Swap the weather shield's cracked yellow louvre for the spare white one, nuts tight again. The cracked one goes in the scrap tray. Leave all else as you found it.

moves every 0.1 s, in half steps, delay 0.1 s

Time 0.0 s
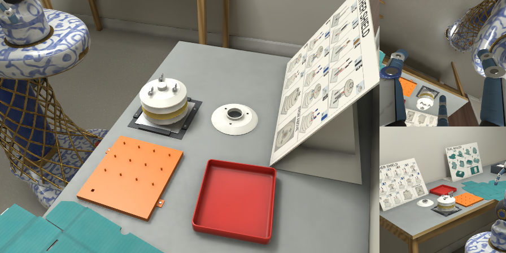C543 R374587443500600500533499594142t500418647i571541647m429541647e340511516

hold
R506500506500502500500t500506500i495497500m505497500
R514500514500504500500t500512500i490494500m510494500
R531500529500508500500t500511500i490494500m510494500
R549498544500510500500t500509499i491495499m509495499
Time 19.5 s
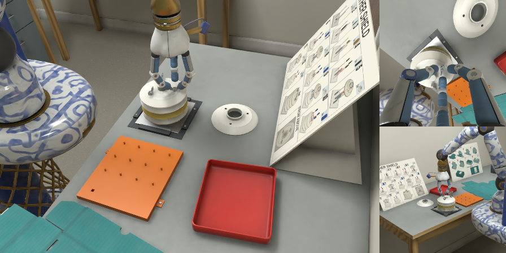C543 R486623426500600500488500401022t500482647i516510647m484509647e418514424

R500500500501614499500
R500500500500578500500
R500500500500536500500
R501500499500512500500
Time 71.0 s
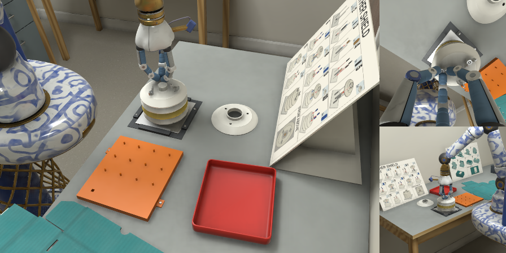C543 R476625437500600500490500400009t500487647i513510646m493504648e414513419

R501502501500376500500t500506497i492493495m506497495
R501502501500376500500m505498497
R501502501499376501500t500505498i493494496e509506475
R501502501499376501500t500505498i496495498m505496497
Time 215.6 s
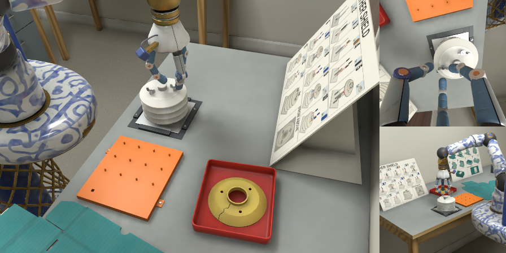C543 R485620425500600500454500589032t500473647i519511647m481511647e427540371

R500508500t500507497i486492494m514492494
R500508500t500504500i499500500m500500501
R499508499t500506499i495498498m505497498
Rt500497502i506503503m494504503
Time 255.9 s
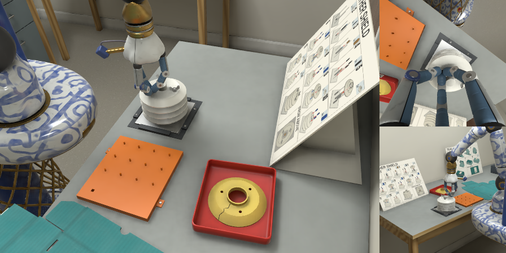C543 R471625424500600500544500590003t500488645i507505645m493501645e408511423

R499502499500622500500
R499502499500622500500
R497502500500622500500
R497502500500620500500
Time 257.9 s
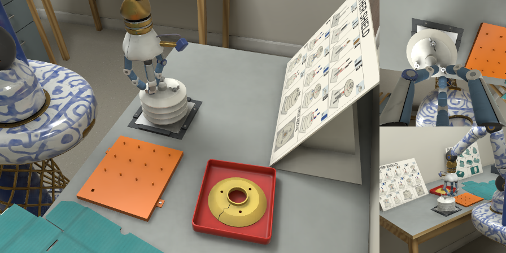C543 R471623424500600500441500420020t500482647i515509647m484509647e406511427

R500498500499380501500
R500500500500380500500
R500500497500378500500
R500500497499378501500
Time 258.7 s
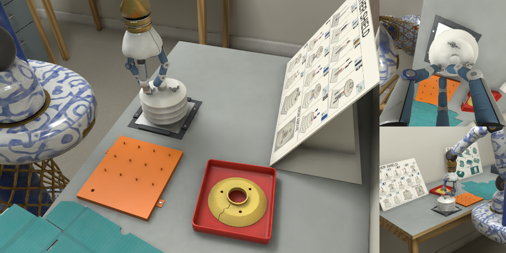C543 R471623424500600500591500458022t500481647i516509647m484509647e406510425

R501500499499380501500
R500500500500378500500
R500500500500378500500
R500500500499380501500
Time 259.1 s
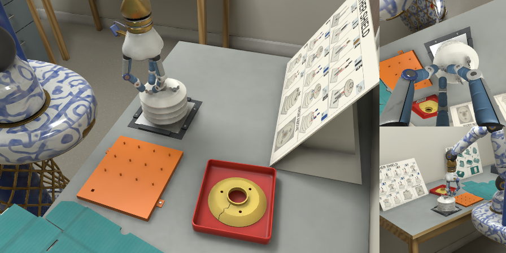C543 R471623424500600500590500544022t500481647i516509647m484509647e406511424

R500500500499380501500
R500500500500380500500
R499498499500380500500
R500498497500380500500
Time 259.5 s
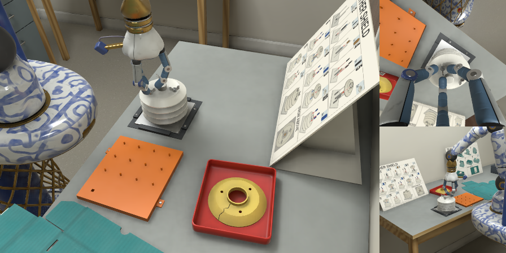C543 R471623424500600500522500597022t500481647i516509647m484509647e406511423

R501500499499380501500
R500500500499380501500
R500500500500378500500
R500500500500380500500
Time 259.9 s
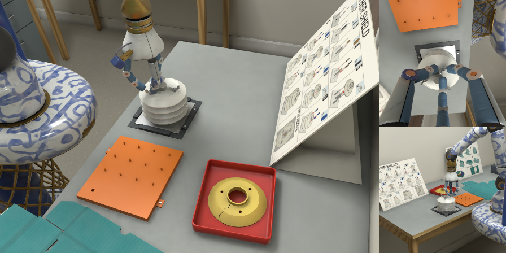C543 R471623424500600500438500579022t500481647i516509647m484509647e406511422

R500500500500386500500
R500500500500422500500
R499498499500464500500
R499498499500488500500
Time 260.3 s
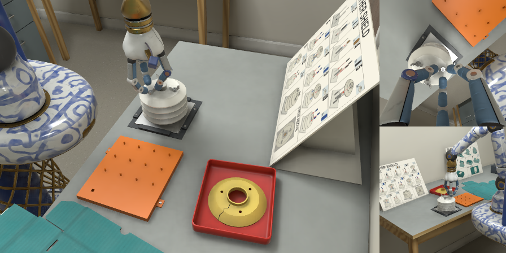C543 R471623424500600500401500514022t500481647i516509647m484509647e406511421

hold
hold
R500510500500522500500
R499518499500540500500t500504500i497499500m503498500
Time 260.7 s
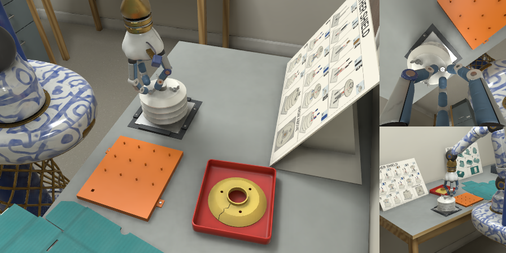C543 R471622424500600500400500508022t500481647i516509647m484509647e406511421

R499516499500532500500t500506500i495498500m505497500
R500508500t500507500i495497500m505497500
R500502500500504500500t500507500i495497500m505497500
R500500500500510500500t500507499i500500499m505497499
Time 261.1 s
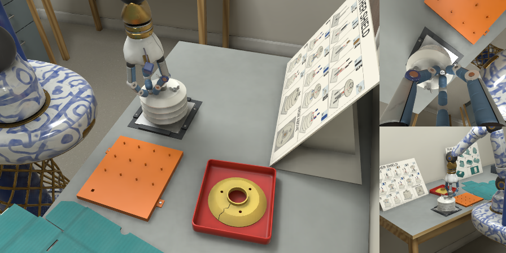C543 R471625423500600500404500528013t500487647i513507647m487507647e408511421

R499500501500550500500t500503498i497499498m503498498
R497500500500594500500t500505497i492497496m507496496
R497500500500618500500t500505496i489496495m507495495
R499500501500622500500i490498496
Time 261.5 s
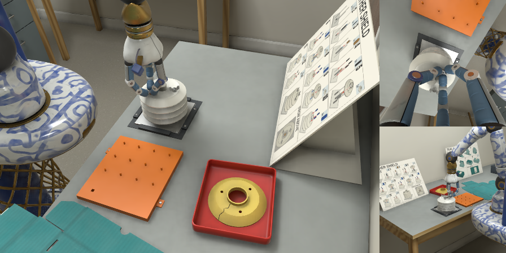C543 R471626423500600500420500560008t500490647i513505647m490506647e408511422

R499502501500622500500t500504498i492500497
R499502501500622500500i493499497m506497498
R500502503500622500500t500504498i492498496m507496497
R501502501500620500500t500505498i490497496m508496496
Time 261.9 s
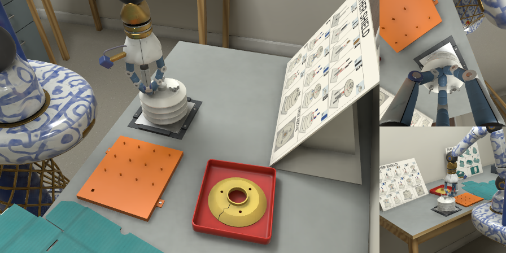C543 R470625424500600500498500600003t500493645i510503646m491505645e407511423

R500502500500622500500t500505497i489497495m509495495
R500502500500622500500
R501502501500622500500
R501502501500620500500
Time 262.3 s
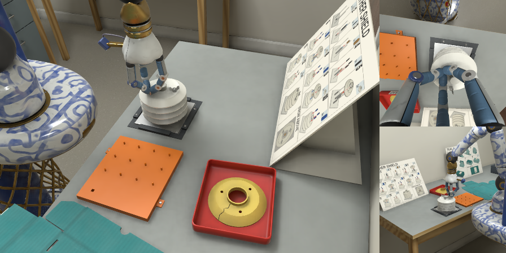C543 R470625424500600500577500564001t500494644i510502646m492505645e407511424

R501502501501622499500
R500502500501622499500
R501502499500622500500
R501502499500622500500
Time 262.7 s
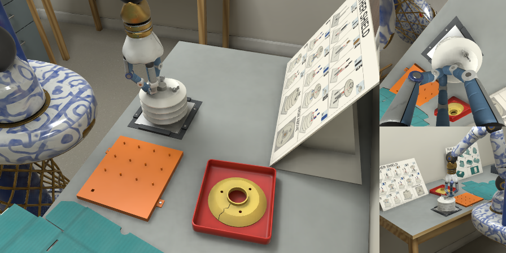C543 R470625424500600500598500480001t500494644i510502646m492505645e407511425

R501502499501622499500
R500502497501622499500
R500502497501622499500
R499502499500622500500
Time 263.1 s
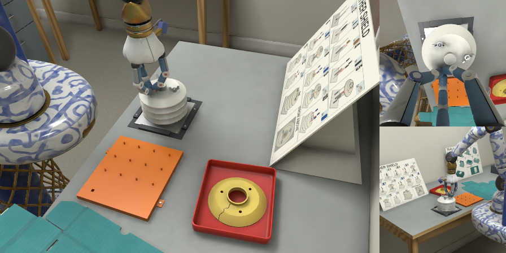C543 R471625424500600500545500411001t500494644i510501646m493505645e408511426

R499502499500622500500
R499502499501620499500
R499502499501620499500
R499502499500614500500i490498495
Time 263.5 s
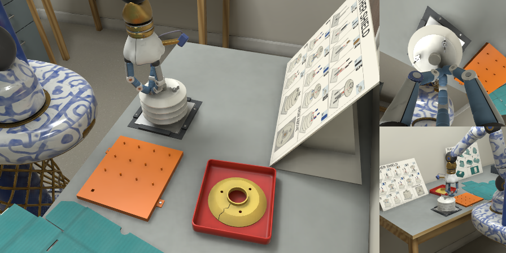C543 R471625424500600500459500409001t500494644i510501646m493505645e408511427

R497500500500572500500t500500499i494500496m504497497
R497498500500526500500t500493501i501504499m497501500
R499492499t500488502i506507501m492504501
R500486500500492500500i506508502m491505502
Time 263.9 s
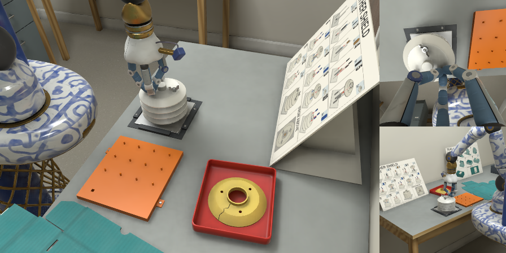C543 R471625424500600500417500444003t500492644i511502645m492505645e408511428

R497486500500450500500i505508502
R499490499500406500500t500498501i503507502m497501501
R500496500500384500500i501502500
R500498500499380501500i499499500
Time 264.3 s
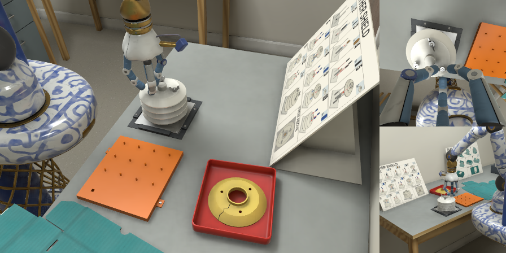C543 R471623424500600500442500419022t500482646i517510647m484509646e406511427

R500500500499380501500
R500500500500380500500
R500500500500378500500
R500500500500378500500
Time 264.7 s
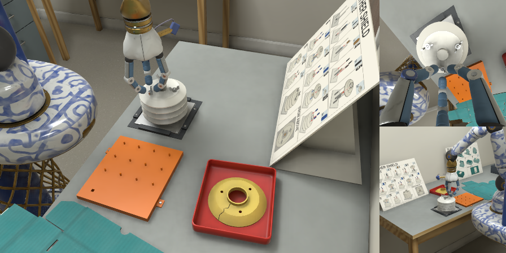C543 R471623424500600500527500404022t500481647i516510647m483509647e406511426

R500500500500380500500
R500500500499380501500
R500500500499380501500
R500500500499380501500
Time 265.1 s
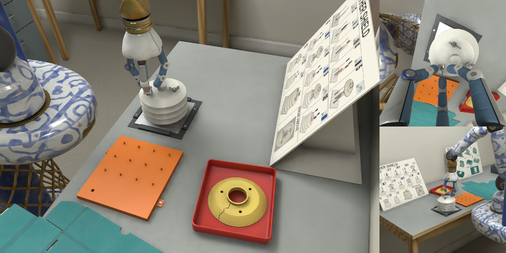C543 R471623424500600500592500461022t500481647i516509647m483509647e406510425

R500498500501380501500
R499498501501380501500
R500500500499380501500
R500500500497378500500
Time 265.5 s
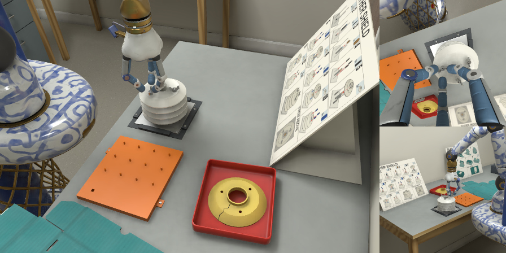C543 R471623424500600501589500546022t500481647i516509647m483509647e406510424

R499500501500378500500
R497500500500380500500
R499500499499380501500
R500500500499380501500
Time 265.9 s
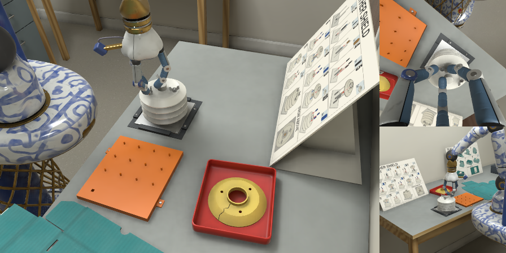C543 R470623424500600500519500598022t500481647i516509647m483509647e405510423

R500500500500380500500e500500503
R500500500500380500500
R499498501500378500500
R500498500499386501500
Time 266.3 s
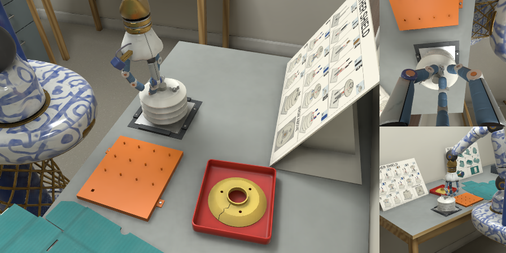C543 R470623424500600500436500576022t500481647i516509647m483509647e406510423

R499500499500424500500
R500500500500464500500
R500500500500488500500
hold
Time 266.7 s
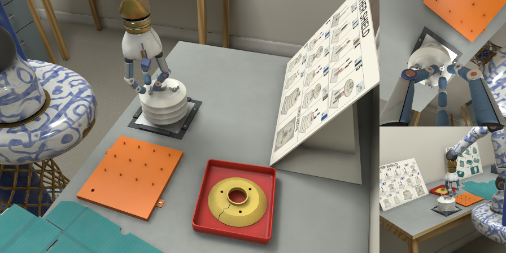C543 R470623424500600500404500528022t500481647i516509647m483509647e406510422

hold
hold
R500508500500488500500
R500518500500478500500t500503500i497498500m503499500
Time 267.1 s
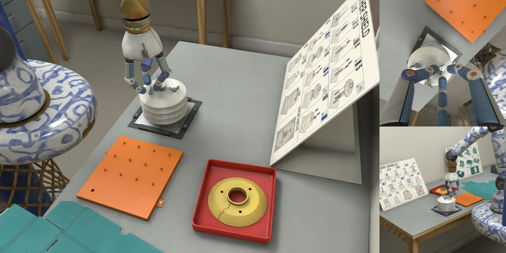C543 R470623424500600500403500526022t500481647i516509647m483509647e406510422

R501516499t500506500i495497500m505498500
R500508500m505498500
Rt500506500i495497500m505497500
R500500500500510500500t500506500i495497500m500500499
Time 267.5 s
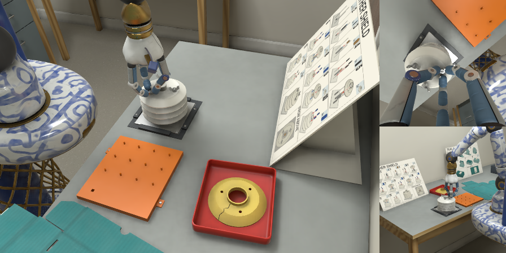C543 R470626424500600500402500518012t500487647i512507647m488508647e408511422

R500500500500552500500t500500499i495497499
R500500500500596500500t500503498i497498498m504496498
R501500501500616500500t500507496i494497496m509492496
R501500501501622499500t500511495i491496494m513489493
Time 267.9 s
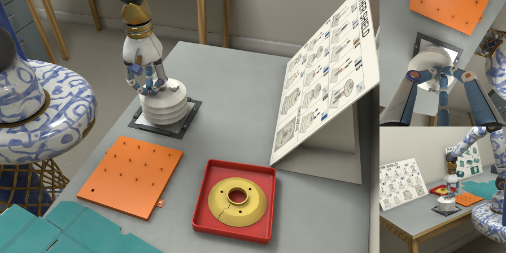C543 R470626424500600500420500561009t500488647i509505647m488509647e408511422

R503500500501622499500t500507497i495498497m507492496
R501502499500622500500i496497498m504495497
R501502499500622500500t500503499i496497498m505494497
R501502499500622500500i495496497m506493496
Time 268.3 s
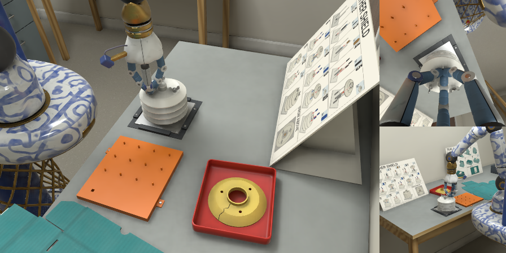C543 R471626424500600500498500600000t500493645i506504645m493507645e408511423

R501502499500622500500t500504498i494496496m507493495
R500502497500622500500t500505497i493496495
R500502497501620499500
R500502497501620499500
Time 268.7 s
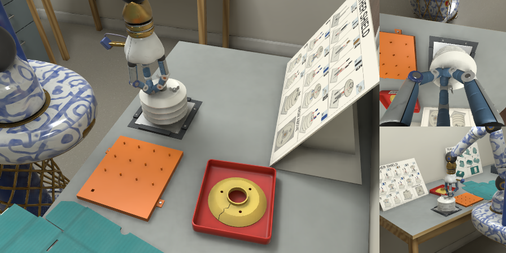C543 R471626424500600500577500564000t500493645i505503644m494507645e408511424

R500502497501622499500
R497502497500622500500
R497502497500622500500e501500513
R497502497501622499500
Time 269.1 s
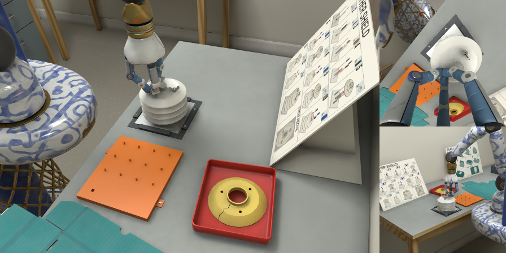C543 R471626424500600500598500479000t500493644i506503644m494508645e408511425

R496502499501622499500
R497502500500622500500
R497502500500620500500
R497502500500620500500
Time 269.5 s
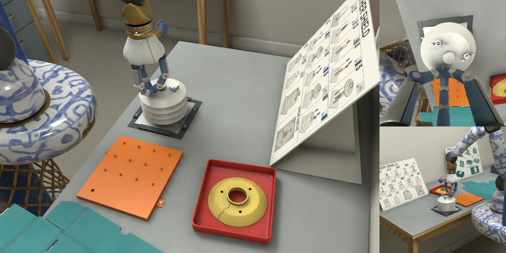C543 R471626423500600500545500411000t500493644i506503644m494508645e408511427

R497502500500622500500
R497502500500622500500
R499502501500622500500
R499502501500614500500t500505498i493496496m507492495
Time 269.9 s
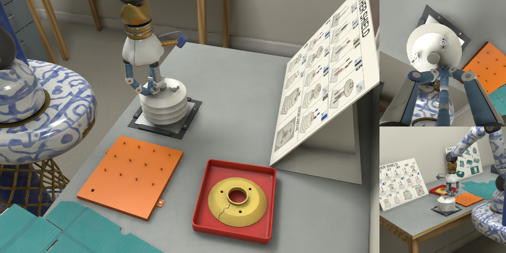C543 R471626423500600500458500409000t500493644i506503644m494508645e408511429

R499500501500572500500t500501499i497498498m503495497
R499498501500526500500t500494501i504503501m496499500
R501492501t500489502i510506502m491502501
R501486501500492500500t500489502m490502501
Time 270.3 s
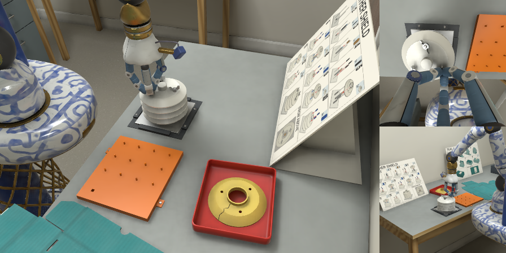C543 R470625423500600500424500436004t500490645i507504644m493508645e408511429

R500486500500450500500i507504502m490501502
R500490500499406501500t500498500
R500496500499384501500m499500500
R500498500500380500500m501500500
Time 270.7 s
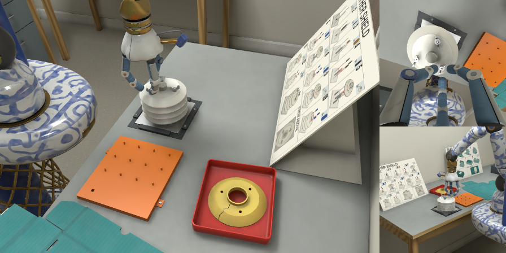C543 R470623424500600500460500408022t500481646i516509647m482509647e406511428

R500500500500378500500
R500500500500380500500
R500500500500380500500
R500500500500380500500
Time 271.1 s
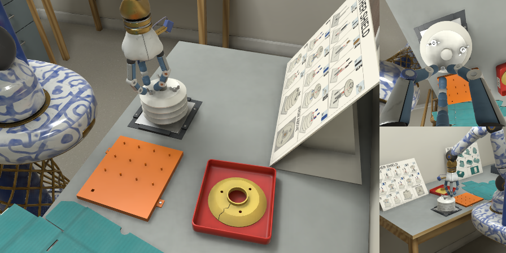C543 R471623424500600500547500412022t500481646i516509647m483509647e406510427

R500500500499380501500
R501500501499378501500
R501500501500378500500
R500500500501380501500
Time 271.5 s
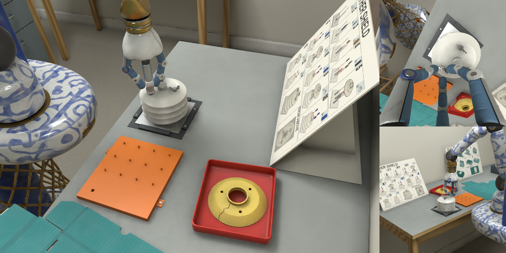C543 R471623424500600500598500482022t500481646i516509647m483509647e406510426

R500500500499380501500
R500500500499380501500
R500498500500380500500
R500498500500380500500e500500503
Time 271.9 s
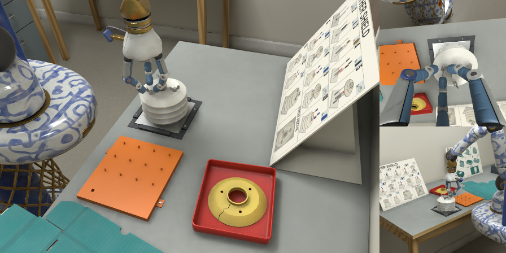C543 R471623424500600500576500565022t500481646i516509647m483509647e406510425

R500500500499380501500
R501500501499380501500
R501500499500380500500
R500500500500378500500
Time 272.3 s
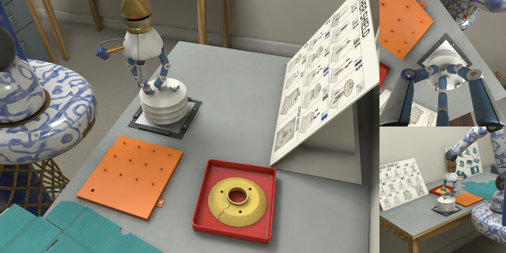C543 R471623424500600500498500600022t500481646i516509647m483509647e406510425

R500500500500378500500
R500500500499380501500
R500500500500380500500
R501498501500386500500
